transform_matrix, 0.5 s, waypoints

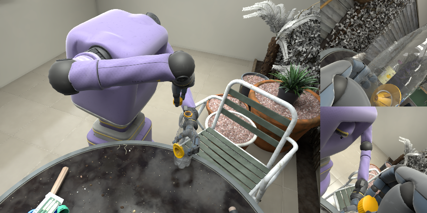R 476 -304 1069, -2 0 -100, -8 100 1, 21, tips 16 18 105, 26 55 106, 7 55 106. L 504 -289 831, -35 -93 -7, -93 36 -1, 58, tips 17 -5 106, 26 -79 107, 7 -79 107. Camera 651 -874 1515, -30 72 -63, 92 40 2
right matrix: -0.997 -0.081 -0.015 0.476 -0.081 0.997 0.004 -0.304 0.015 0.005 -1.000 1.069; gripper: 0.021; thumb: 0.016 0.018 0.105; index: 0.026 0.055 0.106; middle: 0.007 0.055 0.106
left matrix: -0.031 -0.935 -0.354 0.504 -0.065 0.355 -0.932 -0.289 0.997 -0.006 -0.071 0.831; gripper: 0.058; thumb: 0.017 -0.005 0.106; index: 0.026 -0.079 0.107; middle: 0.007 -0.079 0.107

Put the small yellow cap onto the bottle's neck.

right matrix: -0.984 -0.178 -0.014 0.501 -0.178 0.984 0.010 -0.280 0.012 0.012 -1.000 1.072; gripper: 0.006; thumb: 0.023 0.052 0.093; index: 0.026 0.033 0.095; middle: 0.007 0.042 0.101
left matrix: -0.031 -0.935 -0.354 0.504 -0.065 0.355 -0.933 -0.289 0.997 -0.006 -0.072 0.831; gripper: 0.044; thumb: 0.019 -0.030 0.104; index: 0.026 -0.059 0.105; middle: 0.007 -0.069 0.107
